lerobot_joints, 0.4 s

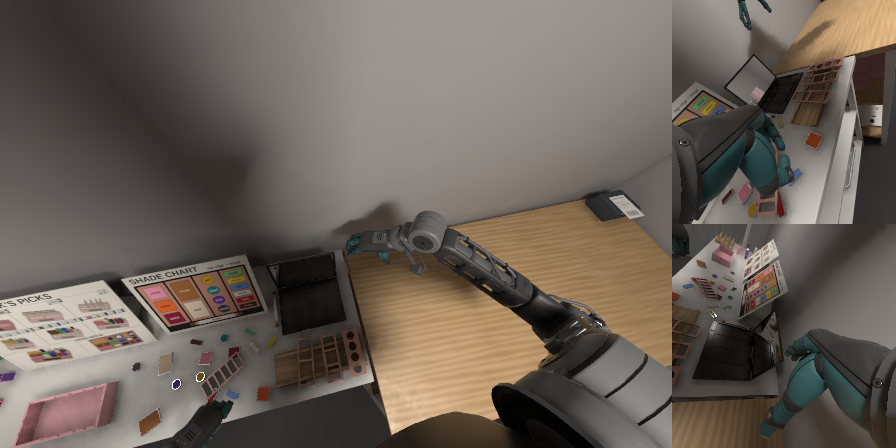R joints -17 43 -1 132 53 -68 -17, 380 -233 264, 1 1 -100, 70 71 1, 96, tips 15 -12 123, 21 106 124, 4 106 125, -13 107 122. L joints 35 91 -101 122 94 -3 -56, 221 317 124, 0 -1 -100, -50 86 -1, 2, tips 18 -35 106, 19 -59 108, 6 -44 74, -10 -40 66. Torso joints 718. Base. Head -29 61. Camera 217 -32 905, 42 -24 -88, -49 -87 0
{"right_j1.pos": -16.7, "right_j2.pos": 42.6, "right_j3.pos": -1.2, "right_j4.pos": 131.7, "right_j5.pos": 52.7, "right_j6.pos": -68.1, "right_j7.pos": -17.4, "right_grip.pos": 100, "right_thumb_x.pos": 15.0, "right_thumb_y.pos": -12.1, "right_thumb_z.pos": 123.1, "right_index_x.pos": 21.1, "right_index_y.pos": 105.7, "right_index_z.pos": 124.2, "right_middle_x.pos": 4.0, "right_middle_y.pos": 106.4, "right_middle_z.pos": 125.3, "right_ring_x.pos": -12.5, "right_ring_y.pos": 106.7, "right_ring_z.pos": 121.6, "left_j1.pos": 35.2, "left_j2.pos": 90.6, "left_j3.pos": -101.0, "left_j4.pos": 122.0, "left_j5.pos": 94.1, "left_j6.pos": -3.0, "left_j7.pos": -56.1, "left_grip.pos": 2, "left_thumb_x.pos": 17.6, "left_thumb_y.pos": -34.6, "left_thumb_z.pos": 106.2, "left_index_x.pos": 18.6, "left_index_y.pos": -59.1, "left_index_z.pos": 108.0, "left_middle_x.pos": 6.3, "left_middle_y.pos": -43.9, "left_middle_z.pos": 74.4, "left_ring_x.pos": -9.6, "left_ring_y.pos": -40.0, "left_ring_z.pos": 66.3, "t1.pos": 718.3, "forward.pos": 0.0, "left.pos": 0.0, "turn_left.pos": 0.0, "pan.pos": -29.3, "tilt.pos": 61.1}

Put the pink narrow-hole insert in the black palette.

{"right_j1.pos": -16.4, "right_j2.pos": 42.7, "right_j3.pos": -1.3, "right_j4.pos": 131.7, "right_j5.pos": 52.6, "right_j6.pos": -68.3, "right_j7.pos": -17.3, "right_grip.pos": 100, "right_thumb_x.pos": 14.9, "right_thumb_y.pos": -12.0, "right_thumb_z.pos": 123.1, "right_index_x.pos": 21.1, "right_index_y.pos": 105.6, "right_index_z.pos": 124.2, "right_middle_x.pos": 3.9, "right_middle_y.pos": 106.3, "right_middle_z.pos": 125.3, "right_ring_x.pos": -12.6, "right_ring_y.pos": 106.7, "right_ring_z.pos": 121.6, "left_j1.pos": 35.2, "left_j2.pos": 90.5, "left_j3.pos": -101.0, "left_j4.pos": 122.0, "left_j5.pos": 94.1, "left_j6.pos": -3.0, "left_j7.pos": -56.0, "left_grip.pos": 2, "left_thumb_x.pos": 17.8, "left_thumb_y.pos": -34.2, "left_thumb_z.pos": 105.7, "left_index_x.pos": 18.6, "left_index_y.pos": -59.0, "left_index_z.pos": 107.7, "left_middle_x.pos": 6.2, "left_middle_y.pos": -43.4, "left_middle_z.pos": 74.4, "left_ring_x.pos": -9.7, "left_ring_y.pos": -40.4, "left_ring_z.pos": 66.1, "t1.pos": 718.3, "forward.pos": 13.2, "left.pos": 43.7, "turn_left.pos": -10.2, "pan.pos": -29.3, "tilt.pos": 61.1}
